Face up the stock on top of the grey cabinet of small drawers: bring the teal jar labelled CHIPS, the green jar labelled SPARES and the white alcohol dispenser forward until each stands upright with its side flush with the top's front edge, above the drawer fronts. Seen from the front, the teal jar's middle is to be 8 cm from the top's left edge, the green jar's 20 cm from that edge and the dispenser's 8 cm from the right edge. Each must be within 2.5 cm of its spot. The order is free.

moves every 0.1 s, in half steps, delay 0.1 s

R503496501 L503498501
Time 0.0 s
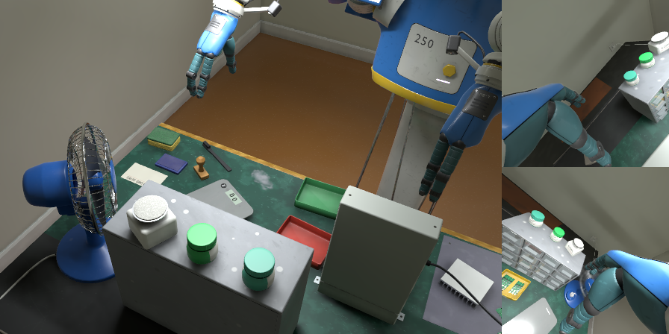C543 R488641464500600500440500420096t515488623i521606624m504606625e503614565 L579623379500600500560500580096t515512623i521394624m504394625e667615390

R495502485500502500500
R485512459500508500500
R474522432499510498500
R467526412497512499500
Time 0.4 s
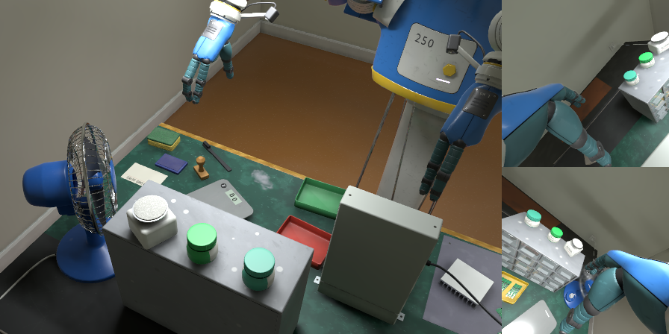C543 R484644456501600500437501422096t515488623i521606624m504606625e500620556 L579623380500600500560500580096t515512623i521394624m504394625e667615390

R462530403497512499500
R461530401498512501500
R461530405498510501500 L505496502
R462530403498510501500
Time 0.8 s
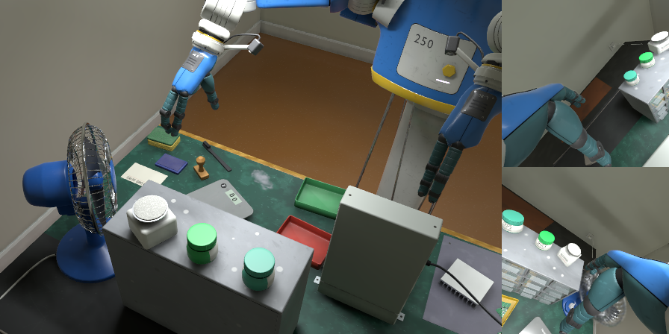C543 R476651436502600499431501428096t515488623i521606624m504606625e498626535 L579623379500600500560500580096t515512623i521394624m504394625e667615390

R460530404497512499500
R460528404496512500500
R460530404496512502500
R460530402496512502500e540504383
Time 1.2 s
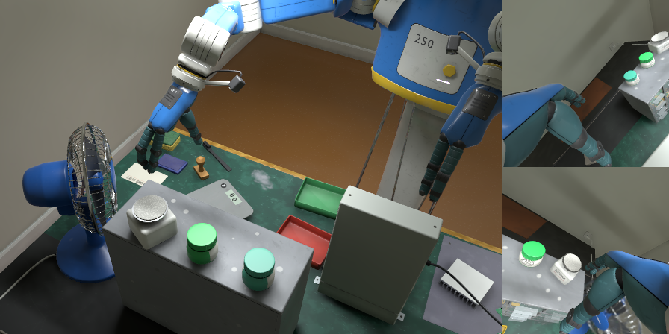C543 R467658415503600498425501434096t515488623i521606624m504606625e502628513 L579623379500600500560500580096t515512623i521394624m504394625e667615390

R462528412496512502500
R469524426498512501500
R479514452498508501500
R491502482
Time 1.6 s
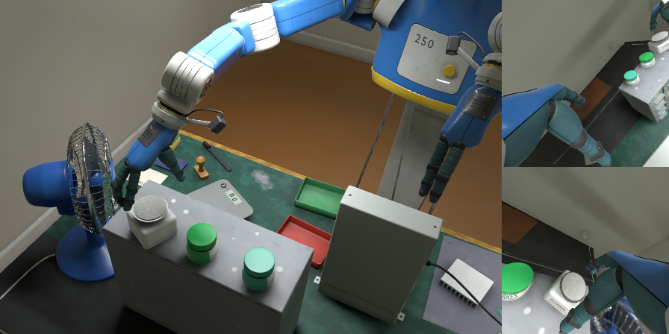C543 R461663399504600497420501439096t515488623i521606624m504606625e511625493 L579623379500600500560500580096t515512623i521394624m504394625e667615390

R497498499496502502500
hold
hold
R500496504
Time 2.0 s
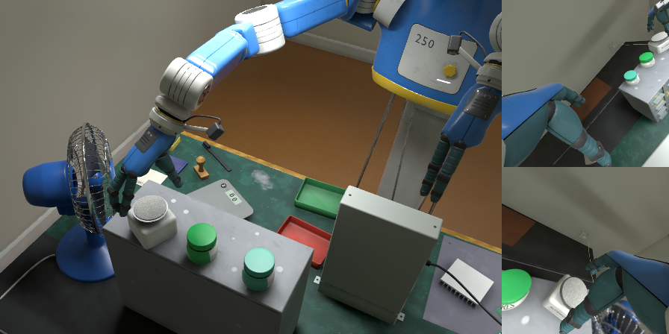C543 R460663399503600496420500440096t515488623i521606624m504606625e512626492 L579623379500600500560500580096t515512623i521394624m504394625e667615390

hold
R504494503
R504494505
R503494507
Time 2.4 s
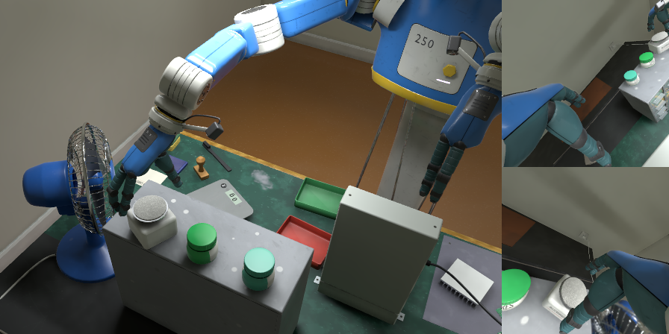C543 R460663399503600496420500440096t515488623i521606624m504606625e511626493 L579623379500600500560500580096t515512623i521394624m504394625e667615390

hold
hold
hold
R502532499503500501500
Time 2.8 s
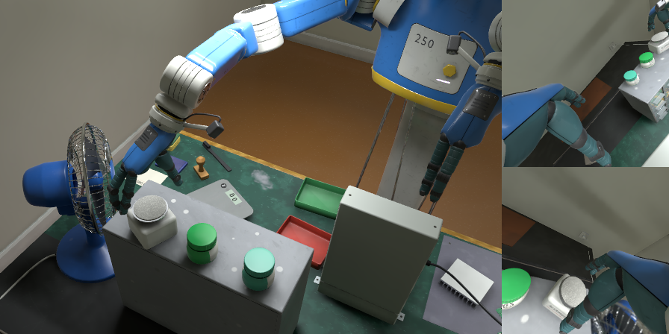C543 R460663399503600496420500440096t515488623i521606624m504606625e511626493 L579623379500600500560500580096t515512623i521394624m504394625e667615390

R501564497506500504500
R501568497506500504500
R499548498504500505500
R503526501
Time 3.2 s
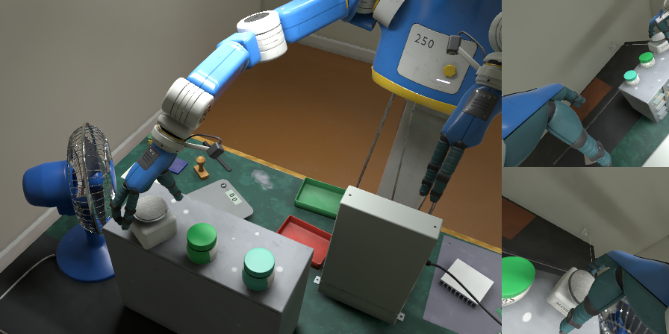C543 R460676398500600500420500440096t515488623i521606624m504606625e514630490 L579623379500600500560500580096t515512623i521394624m504394625e667615390

R504508503501500502500
hold
hold
hold
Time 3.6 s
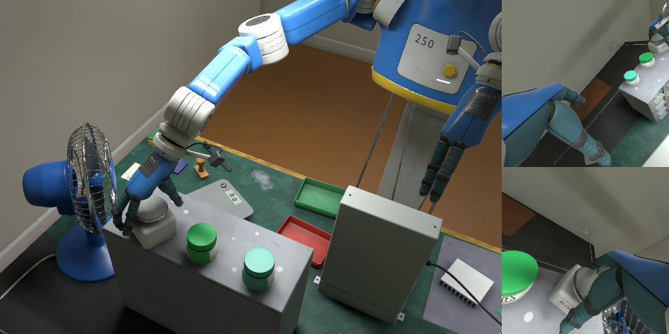C543 R460677398500600500420500440096t515488623i521606624m504606625e514630490 L580623379500600500560500580096t515512623i521394624m504394625e667615390

R502498504t500511501i500489501m500488500
R502502504
Rt500513501i500487501m500488500
Rt500512500i500489500m500488500
Rt500512500i500489500m500488500
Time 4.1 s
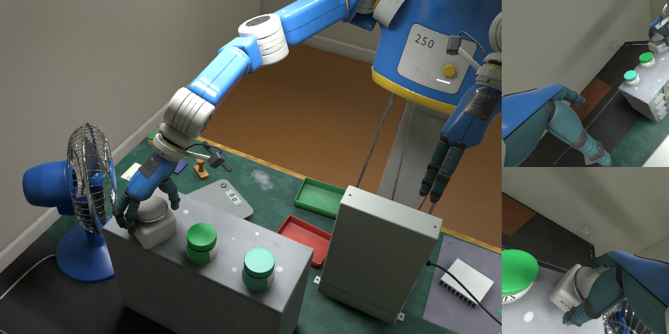C543 R460678398500600500420500440078t515500624i521593626m504594625e514630490 L579623379500600500560500580096t515512623i521394624m504394625e667615390

Rt500501500i500501500m500501500
Rt500508501i500499501m500502500
Rt500516501i500494501m500500499
R502494504t501518500i500489500m500495499
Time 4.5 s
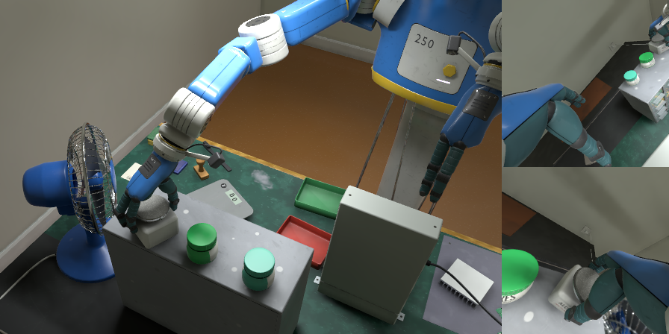C543 R460677398500600500420500440072t515504625i521591626m504592626e514630490 L579623379500600500560500580096t515512623i521394624m504394625e667615390

R503482507500494500500t501516499i499487499m500493499
R505472515500486500500t501516499i499487500
R511470537500476500500m500493500
R518478560500470500500i500489500m500494500
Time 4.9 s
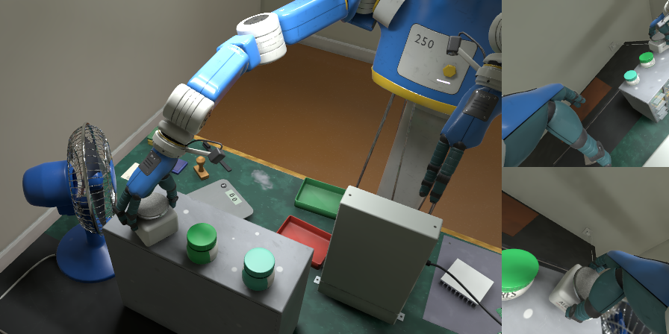C543 R460675400500600500424500435070t515505625i521590626m504591625e510631496 L579623379500600500560500580096t515512623i521394624m504394625e667615390

R522486578500466500500e459528595
R524492582499466498500
R520504566499466498500
R514512544500468500500
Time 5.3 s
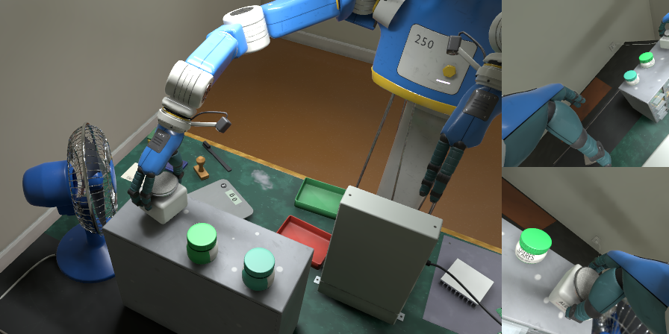C543 R464673415500600500441500419070t515505625i521590626m504590625e503635515 L579623379500600500560500580096t515512623i521394624m504394625e667615390

R511518523500476500500
R507514510500486500500
R505508502
hold
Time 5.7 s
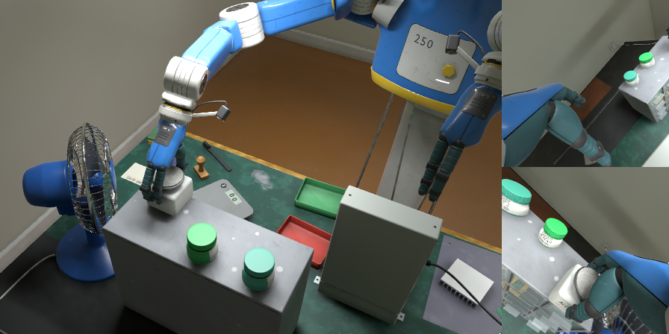C543 R465677419500600500454500411070t515505625i521590626m504590625e502637520 L579623379500600500560500580096t515512623i521394624m504394625e667615390

hold
hold
hold
R503494501t500509500i500494500m500497500
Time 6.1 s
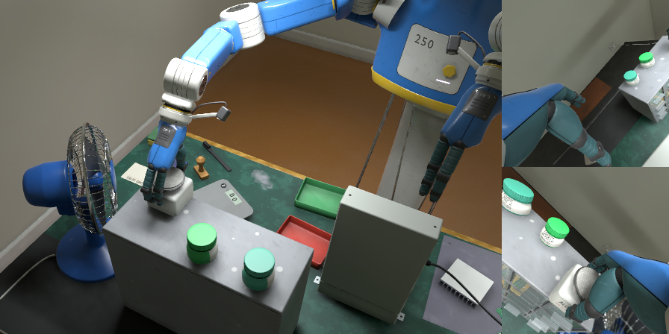C543 R465678419500600500454500411070t515505625i521590625m504590625e502637519 L579623379500600500560500580096t515512623i521394624m504394625e667615390

R503492501t499500500i500499500m500499500
Rt500498500i500502500m500502500
Rt500496500i500504500m500504500
Rt500490500i500511500m500511500
Rt500484498i500512499m500515500
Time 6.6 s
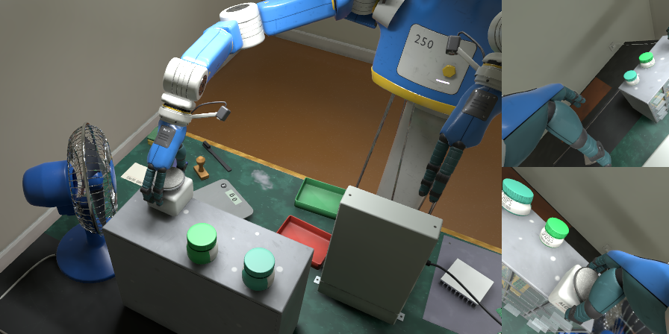C543 R465677419500600500454500411077t515501625i521593626m504593625e502637519 L579623379500600500560500580096t515512623i521394624m504394625e667615390

Rt500488498i500508499m500511500
Ri500505499
hold
R503498501
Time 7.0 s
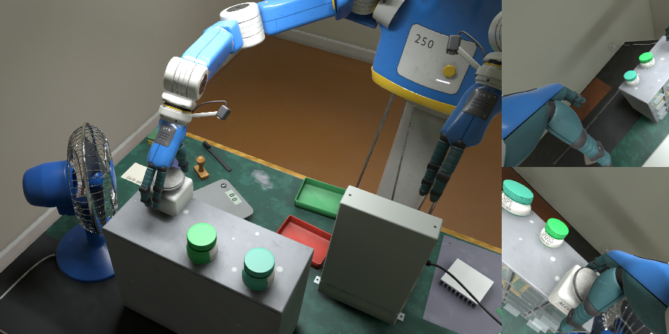C543 R465677419500600500454500411096t515488623i521606624m504606625e502637519 L579623379500600500560500580096t515512623i521394624m504394625e667615390

R503498501
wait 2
R503466501
R505436497499502498500
R516420479499504498500
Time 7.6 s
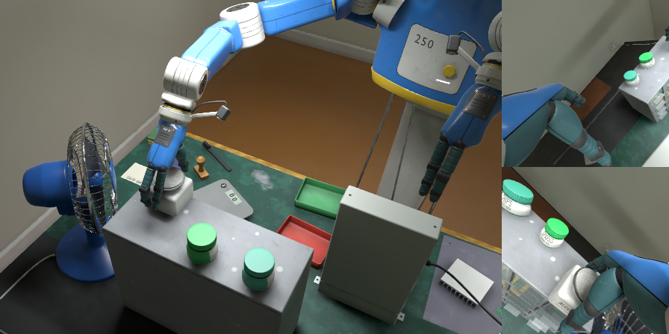C543 R465673419500600500454500411096t515488623i521606624m504606625e502634519 L579623379500600500560500580096t515512623i521394624m504394625e667615390

R531432458500506500500
R549456430
R558486412500504500500
R562508404500504500500e541502405
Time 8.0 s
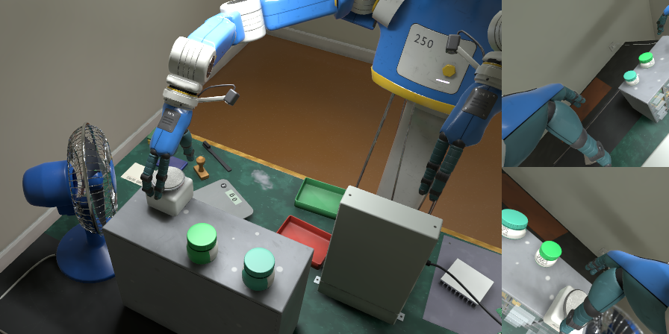C543 R474662406501600500451500413096t515488623i521606624m504606625e505629506 L579623380500600500560500580096t515512623i521394624m504394625e667615390

R560518407500504500500
R555520420498504501500
R544516439499504503500
R526506466
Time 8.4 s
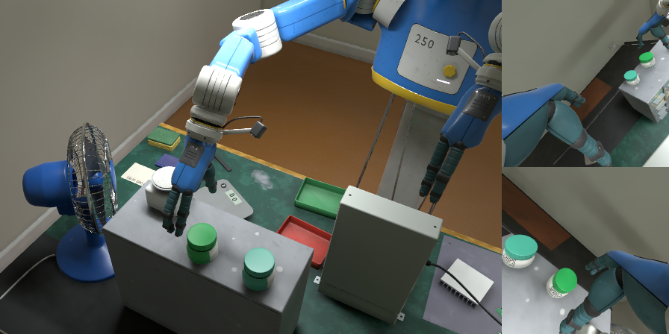C543 R483666390501600500448500414096t515488623i521606624m504606625e513630491 L579623379500600500560500580096t515512623i521394624m504394625e667615390

R510500489
hold
hold
hold
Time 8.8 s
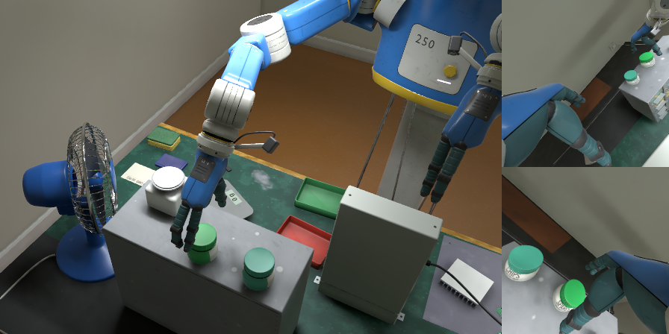C543 R486667386500600500448500415096t515488623i521606624m504606625e515629489 L580623379500600500560500580096t515512623i521394624m504394625e667615390

hold
R502496504
hold
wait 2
R500534504499502498500t500517501i500489501m500488500
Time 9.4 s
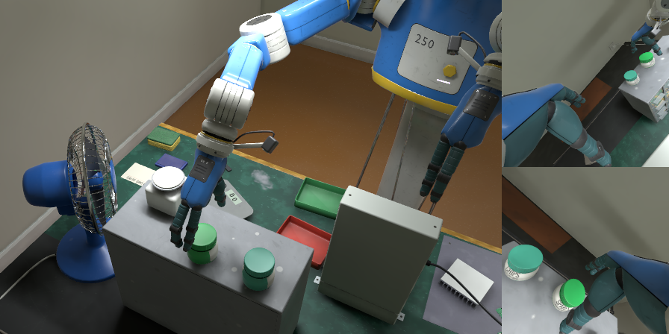C543 R486667386500600500448500415096t515488623i521606624m504606625e515629489 L580623379500600500560500580096t515512623i521394624m504394625e667615390

R501568506
R503574505500502500500t500515501i500487501m500488500
R501552502t500512500i500489500m500488500
R501526502t500514500i500488500m500488500
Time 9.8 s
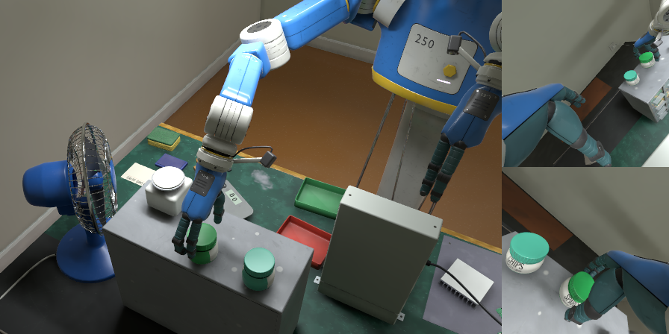C543 R486679387500600500447500415074t515504624i521593626m504593625e516635490 L579623379500600500560500580096t515512623i521394624m504394625e667615390

Rt500513500i500490500m500488500
Rt500509500i500489500m500488500
Rt500499500i500499500m500500499
Rt501506499i500497499m500500499
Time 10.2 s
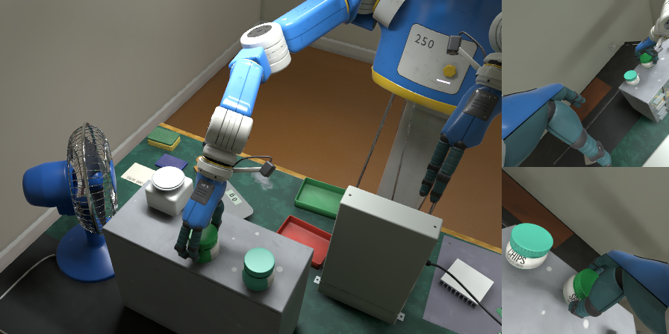C543 R486682387500600500447500415053t515513625i521582626m504581626e516636490 L580623379500600500560500580096t515512623i521394624m504394625e667615390

Rt501514498i499495499m500500499
Rt501516498i499492500m500496500
R503490505t500516498i499489499m500493499
R505476511i500488499m501492499
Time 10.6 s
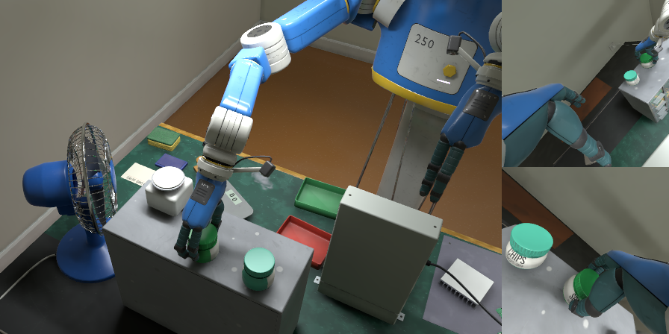C543 R485682387500600500447500415052t515516624i521583626m504583625e515636490 L579623379500600500560500580096t515512623i521394624m504394625e667615390

R510472526
R518476547e474512543
R525488566e468520562
R529494575e468522573
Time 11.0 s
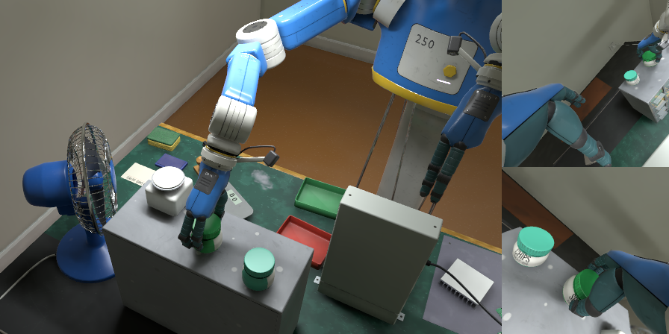C543 R488677393500600500447500415051t515515624i522582625m504581625e510637499 L580623379500600500560500580096t515512623i521394624m504394625e667615390

R527502569
R521510554
R515516531
R510520515
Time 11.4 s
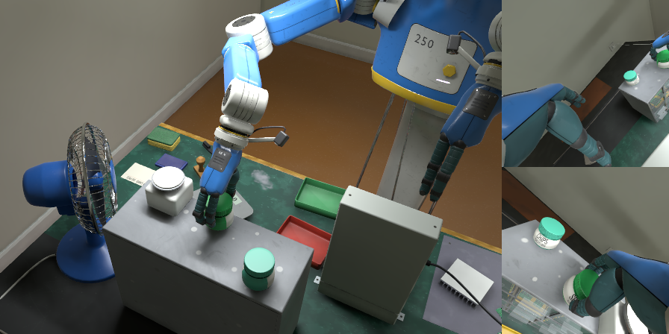C543 R493679406500600499447499415051t515515624i522582625m504581625e506641511 L579623379500600500560500580096t515512623i521394624m504394625e667615390

R504514505
R502506504
hold
hold
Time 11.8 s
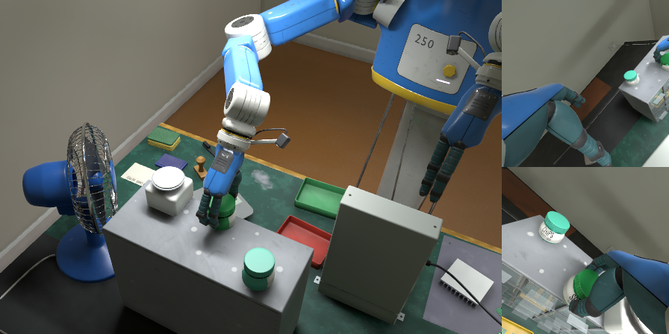C543 R493682407500600500447500415051t515515624i522582625m504581625e506642511 L580623379500600500560500580096t515512623i521394624m504394625e667615390

hold
R501496502t501512498i499492499m500495499
R500494500t500504500i500497500m500498500
Rt500499500i500501500m500501500
R503494501t500497500i500504500m500504500
Rt500496500i500506500m500506500
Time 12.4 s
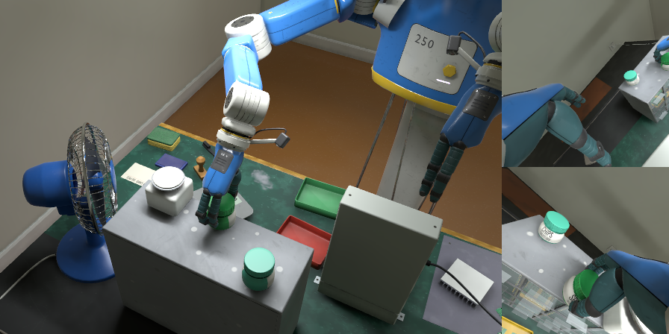C543 R493681406500600500447500415054t515513625i522582625m504582625e506641511 L579623379500600500560500580096t515512623i521394624m504394625e667615390

Rt500481500i500516500m500517500
Rt501476499i500519500m500522500
Rt501479498
R501480502500498500500i499508499
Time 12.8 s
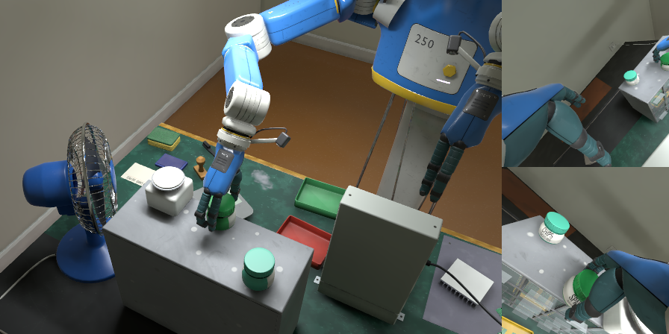C543 R493681406500600500447500415092t515494625i522601625m504601626e506641511 L579623379500600500560500580096t515512623i521394624m504394625e667615390

R501452502500494500500t500497499
R508430489500492500500
R521424470500490500500i500501500
R537442442500490500500
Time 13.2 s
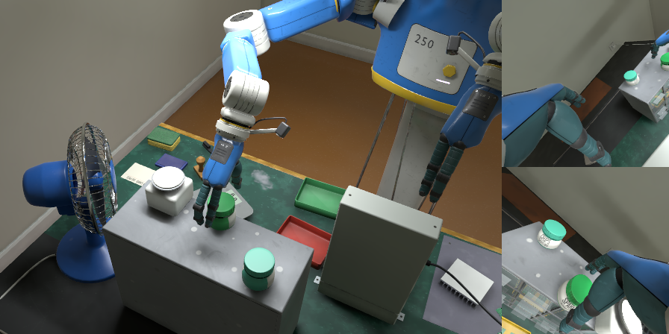C543 R494671405500600500450500413096t515488623i521604625m504607625e505635508 L579623379500600500560500580096t515512623i521394624m504394625e667615390

R550470419500490500500e538486413
R558492403501490502500
R560500398501490502500
R555502407499492503500
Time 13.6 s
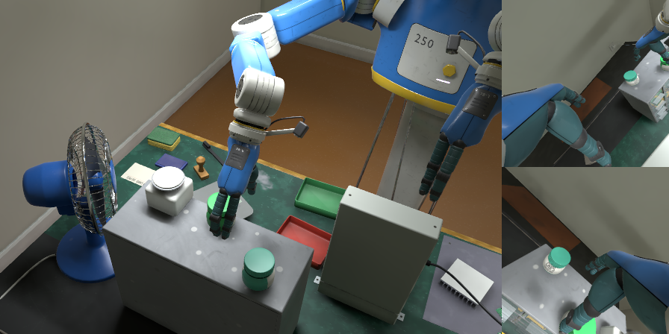C543 R504666388500600501457501410096t515488623i521606624m504607625e515632489 L579623379500600500560500580096t515512623i521394624m504394625e667615390

R546502425498492501500
R531500450498492501500
R515498480
hold
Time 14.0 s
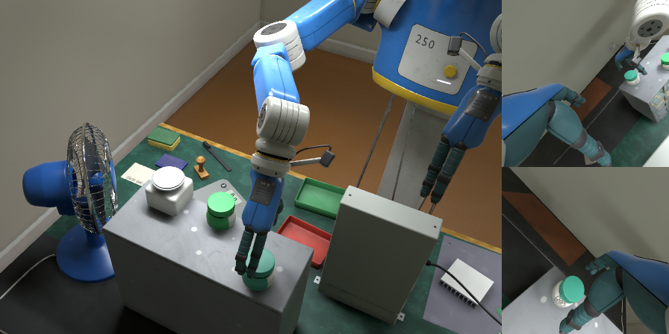C543 R513667373500600501462501407096t515488623i521606624m504607625e524629479 L580623379500600500560500580096t515512623i521394624m504394625e667615390

hold
hold
hold
hold
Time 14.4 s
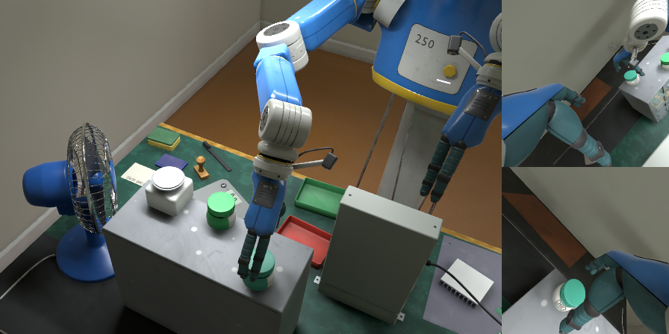C543 R512667373500600500462500407096t515488623i521606624m504607625e524629479 L580623379500600500560500580096t515512623i521394624m504394625e667615390

R502496504
R502516504t500517501i500484501m500488500
R502552504
R500572504i500487500m500488500
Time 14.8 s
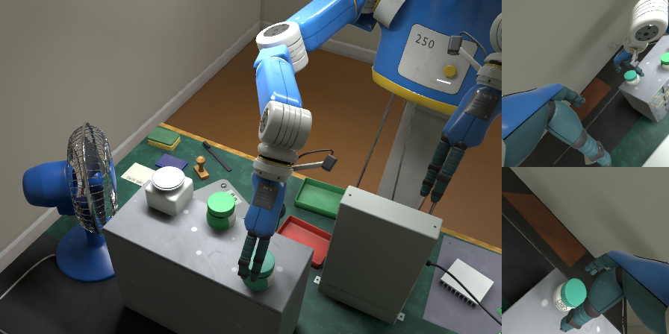C543 R512672373500600500462500407080t515500625i521593626m504598625e524631479 L580623379500600500560500580096t515512623i521394624m504394625e667615390

R500564504t500512500i500489500m500488500
R500540504497502499500t500514500i500488500m500488500
R502514504t500513500i500488500m500488500
R502500504500500500500t500505500i500494500m500488500
